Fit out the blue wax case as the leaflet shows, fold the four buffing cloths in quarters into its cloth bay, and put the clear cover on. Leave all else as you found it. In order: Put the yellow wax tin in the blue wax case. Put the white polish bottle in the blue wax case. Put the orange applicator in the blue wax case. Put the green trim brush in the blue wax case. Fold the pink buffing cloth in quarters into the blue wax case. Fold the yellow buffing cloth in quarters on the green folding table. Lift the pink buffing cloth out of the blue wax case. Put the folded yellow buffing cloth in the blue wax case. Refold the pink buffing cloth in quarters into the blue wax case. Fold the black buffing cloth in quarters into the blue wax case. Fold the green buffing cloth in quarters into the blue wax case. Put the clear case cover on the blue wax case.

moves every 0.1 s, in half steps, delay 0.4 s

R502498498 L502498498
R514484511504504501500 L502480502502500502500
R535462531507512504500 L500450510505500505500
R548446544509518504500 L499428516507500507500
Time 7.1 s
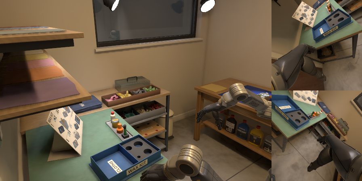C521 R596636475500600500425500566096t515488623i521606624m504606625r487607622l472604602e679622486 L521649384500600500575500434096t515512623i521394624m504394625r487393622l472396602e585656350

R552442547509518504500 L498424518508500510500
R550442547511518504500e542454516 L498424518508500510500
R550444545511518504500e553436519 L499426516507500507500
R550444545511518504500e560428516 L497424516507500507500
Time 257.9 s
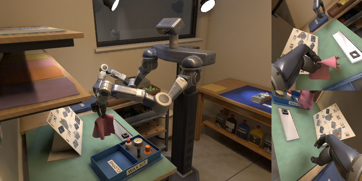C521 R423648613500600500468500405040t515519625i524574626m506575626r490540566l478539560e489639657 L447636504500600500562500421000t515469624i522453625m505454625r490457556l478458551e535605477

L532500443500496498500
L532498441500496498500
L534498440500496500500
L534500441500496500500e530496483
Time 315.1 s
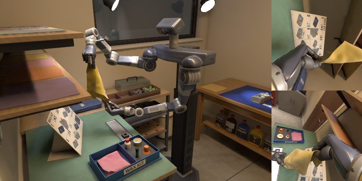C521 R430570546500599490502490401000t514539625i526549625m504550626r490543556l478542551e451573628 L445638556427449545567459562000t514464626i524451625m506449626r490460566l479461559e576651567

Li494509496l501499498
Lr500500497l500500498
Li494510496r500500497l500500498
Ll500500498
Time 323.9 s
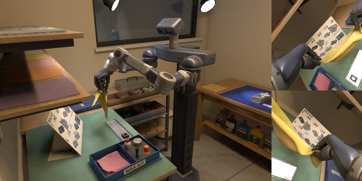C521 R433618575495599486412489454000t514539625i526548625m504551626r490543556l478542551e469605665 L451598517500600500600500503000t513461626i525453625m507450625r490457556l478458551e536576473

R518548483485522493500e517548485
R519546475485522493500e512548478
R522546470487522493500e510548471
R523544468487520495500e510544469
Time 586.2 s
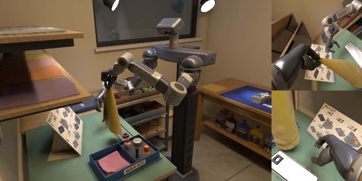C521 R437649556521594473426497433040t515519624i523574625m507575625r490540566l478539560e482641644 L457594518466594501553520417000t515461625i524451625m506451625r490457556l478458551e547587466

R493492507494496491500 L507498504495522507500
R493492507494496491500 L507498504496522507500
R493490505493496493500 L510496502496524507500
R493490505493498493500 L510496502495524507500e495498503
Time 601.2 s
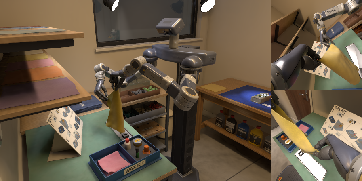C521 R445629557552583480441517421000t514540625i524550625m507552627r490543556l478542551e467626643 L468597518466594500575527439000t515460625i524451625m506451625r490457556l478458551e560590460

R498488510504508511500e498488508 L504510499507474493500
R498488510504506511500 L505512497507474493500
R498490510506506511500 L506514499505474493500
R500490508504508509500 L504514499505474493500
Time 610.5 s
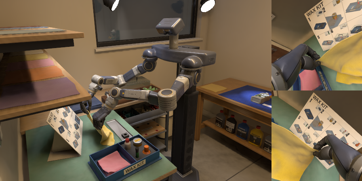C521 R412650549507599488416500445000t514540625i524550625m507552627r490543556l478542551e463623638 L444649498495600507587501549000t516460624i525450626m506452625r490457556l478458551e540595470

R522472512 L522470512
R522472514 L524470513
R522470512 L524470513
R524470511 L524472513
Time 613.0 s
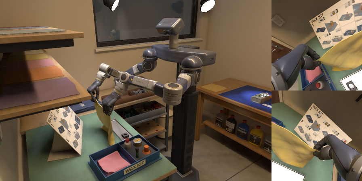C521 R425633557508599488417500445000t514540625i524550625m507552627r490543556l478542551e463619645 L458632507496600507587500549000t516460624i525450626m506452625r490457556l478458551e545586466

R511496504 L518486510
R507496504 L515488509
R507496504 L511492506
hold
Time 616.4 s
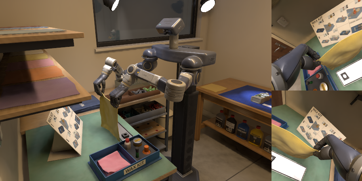C521 R436623564507599488417500445000t514540625i524550625m507552627r490543556l478542551e464617650 L468623514496600507587500549000t516460624i525450626m506452625r490457556l478458551e547582465

R511498506 L508500502e505494497
L506500501
hold
hold
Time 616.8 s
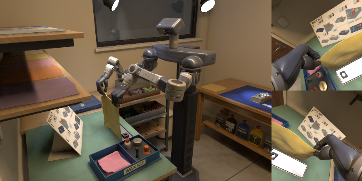C521 R440623567507599488417500445000t514540625i524550625m507552627r490543556l478542551e465617652 L470623515496600507587500549000t516460624i525450626m506452625r490457556l478458551e548582465

hold
hold
hold
hold
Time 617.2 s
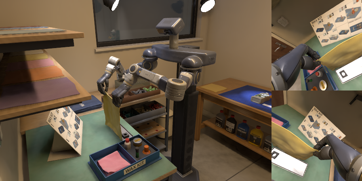C521 R441623567508599488417500445000t514540625i524550625m507552627r490543556l478542551e465617652 L471623515496600507587500549000t516460624i525450626m506452625r490457556l478458551e548581465

hold
hold
hold
hold
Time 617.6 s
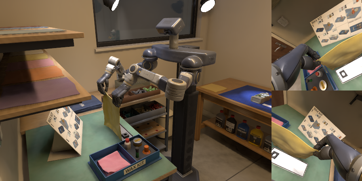C521 R441623567508599488417500445000t514540625i524550625m507552627r490543556l478542551e465617652 L471623515496600507587500549000t516460624i525450626m506452625r490457556l478458551e548581465

hold
hold
hold
hold
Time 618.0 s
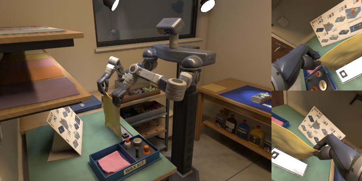C521 R441623567508599488417500445000t514540625i524550625m507552627r490543556l478542551e465617652 L471623515496600507587500549000t516460624i525450626m506452625r490457556l478458551e548581465

hold
hold
hold
hold
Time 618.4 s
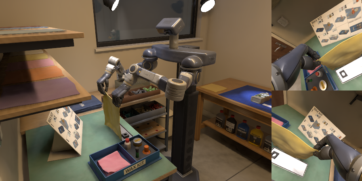C521 R441623567508599488417500445000t514540625i524550625m507552627r490543556l478542551e465617652 L471623515496600507587500549000t516460624i525450626m506452625r490457556l478458551e548581465

R498504498 L498504498
R491508492 L493510495
R486512489 L485512491
R482514486 L482512488
R478512486 L480512486
R478508488 L477510483
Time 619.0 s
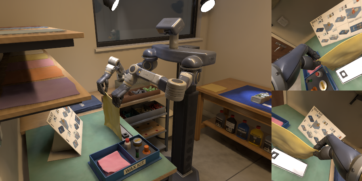C521 R439624566508599488417500445000t514540625i524550625m507552627r490543556l478542551e465618651 L469624514496600507587500549000t516460624i525450626m506452625r490457556l478458551e548581465

R478508486 L476508485
R477506483 L478506486
R475506483 L478504486
R475504483 L478504486e491502502
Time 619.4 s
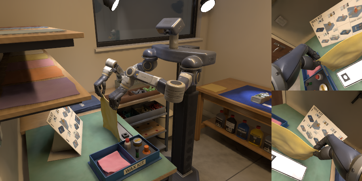C521 R434627563508599488417500445000t514540625i524550625m507552627r490543556l478542551e465618649 L464627511496600507587500549000t516460624i525450626m506452625r490457556l478458551e547584466

R476504485e490492490 L478506486e493500505
R478504486e490490490 L477504483e491502504
R478504486 L477504483e491504504
R476504485 L478506486e491504506
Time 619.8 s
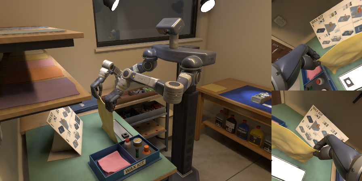C521 R428629559508599488417500445000t514540625i524550625m507552627r490543556l478542551e463618646 L458629508496600507587500549000t516460624i525450626m506452625r490457556l478458551e545585466

R475506483 L478508486
R476510485 L478510486
R478512486 L480514486
R480514486 L482514486
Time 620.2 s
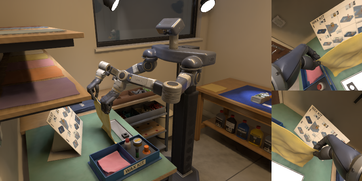C521 R423630556508599488417500445000t514540625i524550625m507552627r490543556l478542551e461616643 L454630505496600507587500549000t516460624i525450626m506452625r490457556l478458551e543585468

R480514486 L482514488
R482514488 L480516488
R482516488 L482518486
R484520489 L484520489
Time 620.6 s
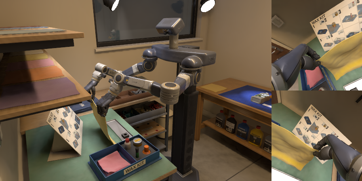C521 R417632553508599488417500445000t514540625i524550625m507552627r490543556l478542551e460616640 L448633502496600507587500549000t516460624i525450626m506452625r490457556l478458551e541587469

R486522489500500500500 L487522491
R489524492 L491524494e495510505
R491526494 L493526495e497508504
R493528495 L493528495
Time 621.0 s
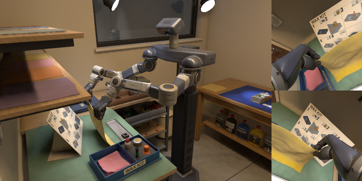C521 R413637550508599488417500445000t514540625i524550625m507552627r490543556l478542551e459617638 L444637499496600507587500549000t516460624i525450626m506452625r490457556l478458551e539590470

R493530495 L493528495
R493528495 L493528493
R493528493 L495526495
R493528495e499506494 L495526495
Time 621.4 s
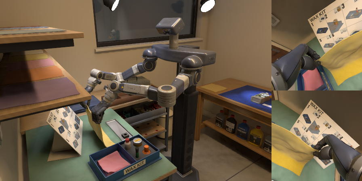C521 R410643549508599489417500445000t514540625i524550625m507552627r490543556l478542551e460619636 L442643498496600507587500549000t516460624i525450626m506452625r490457556l478458551e538592471

R493526495e499504496 L493526495
R493524496 L493528495
R495526495 L493526495
R493528495 L495524495e495508507
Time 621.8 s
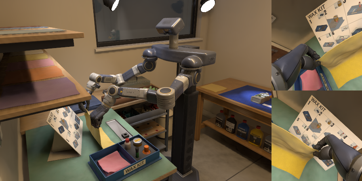C521 R408649547508599489417501445000t514540625i524550625m507552627r490543556l478542551e461621635 L440649496496600507587500549000t516460624i525450626m506452625r490457556l478458551e538596472

R495522495 L496518497e493504507
R498514498 L498514498
hold
R502500500 L502500500
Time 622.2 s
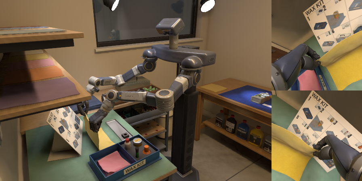C521 R406655546508599489417500445000t514540625i524550625m507552627r490543556l478542551e462623634 L437655495496600507587500549000t516460624i525450626m506452625r490457556l478458551e537598474

hold
hold
hold
hold
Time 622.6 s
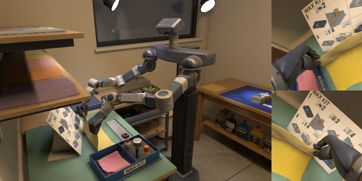C521 R405658546508599488417500445000t514540625i524550625m507552627r490543556l478542551e462624633 L437657495496600507587500549000t516460624i525450626m506452625r490457556l478458551e536599474

hold
hold
hold
hold
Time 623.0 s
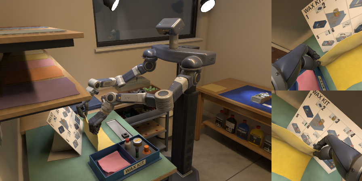C521 R405658546508599488417500445000t514540625i524550625m507552627r490543556l478542551e462624633 L437657495496600507587500549000t516460624i525450626m506452625r490457556l478458551e536599474

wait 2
R507504504499500504500 L507506504500500502500
R511512506496500507500 L515512507497500505500
R518518512494500509500 L522518512494500509500
R524522515494500511500 L526520515494500511500
R527522516494500509500 L527520518496500509500
R529522518495500507500 L527520518496500507500
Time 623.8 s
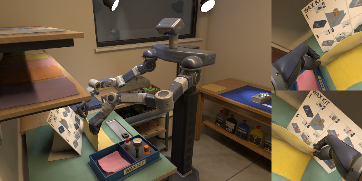C521 R406659546505599487417497445000t514540625i524550625m507552627r490543556l478542551e464626635 L438659495494600506587502549000t516460624i525450626m506452625r490457556l478458551e537600474

R527520518495500507500 L527520516495500507500e513516496
R526518515496500507500 L527520516495500507500e513512496
R524518513497500505500 L526522515497500505500
R522522512497500505500 L526524515497500505500
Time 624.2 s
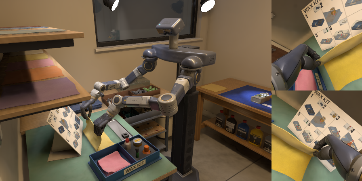C521 R412664550498598482417489445000t514540625i524550625m507552627r490543556l478542551e471633640 L443664499486599502587511549000t516460624i525450626m506452625r490457556l478458551e542605472

R522526514497500505500e532522514 L524526513497500505500
R522528512497500505500 L522526511497500505500
R520528512497500505500 L520526512497500505500
R518526510497500505500 L520528512497500505500
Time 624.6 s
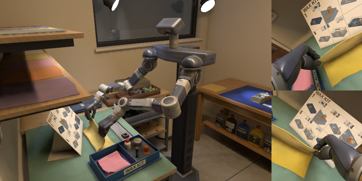C521 R415668553494598480418484446000t514540625i524550625m507552627r490543556l478542551e479639644 L448668502482598499586516548000t516460624i525450626m506452625r490457556l478458551e545608471

R518528510497500504500 L516530509497500505500e507520505
R516532509497500504500 L515530509497500504500
R515532509497500504500 L515530509497500504500
R513532509499500504500 L515534507
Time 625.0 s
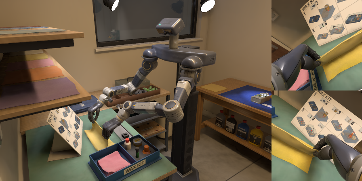C521 R420675555490597477418479446000t514540625i524550625m507552627r490543556l478542551e488645646 L452675504478597497585521548000t516460624i525450626m506452625r490457556l478458551e548614472

R511532508 L513534507500500502500
R509532506 L509532506
R507524504 L507526504e500512508
R506516501 L504516503e497504505
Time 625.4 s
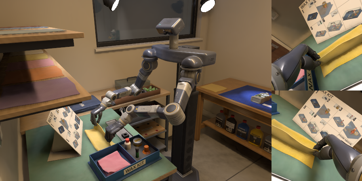C521 R422682557487596476419476447000t514540625i524550625m507552627r490543556l478542551e496649646 L455681506476597495585524547000t516460624i525450626m506452625r490457556l478458551e550619473

L502508500500500502500e497502504
hold
hold
hold
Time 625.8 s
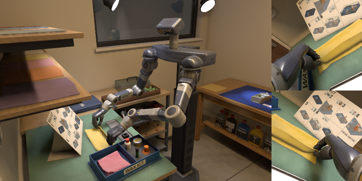C521 R423688558487596476419476447000t514540625i524550625m507552627r490543556l478542551e499650646 L456687507475597495585524547000t516460624i525450626m506452625r490457556l478458551e551622475

L502498500
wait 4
R505498503 L506496501
R509496506 L509494504
R511494506 L513494507
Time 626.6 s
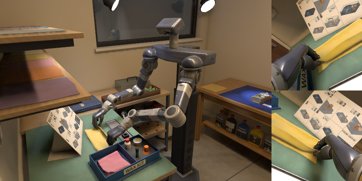C521 R423688558487596476419476447000t514540625i524550625m507552627r490543556l478542551e499650646 L456688507475597495584525547000t516460624i525450626m506452625r490457556l478458551e551622475

R513494507e504500509 L517496507
R513498509 L517498507
R513502509 L515502507
R509502506 L511504504
R507502505 L508502502
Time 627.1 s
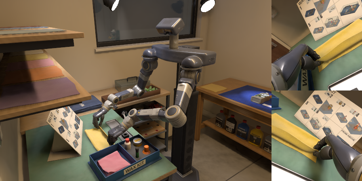C521 R425687558487596476419476447000t514540625i524550625m507552627r490543556l478542551e501651647 L458687508475597495585525547000t516460624i525450626m506452625r490457556l478458551e552622474

hold
hold
hold
hold
